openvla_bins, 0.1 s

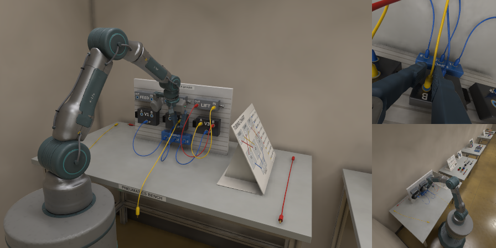R -45 4 1411, 12 79 61, -92 -15 37, 18. Base. Camera 593, 3 -95 -31

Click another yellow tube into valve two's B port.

128 128 128 128 128 128 0 128 128 128
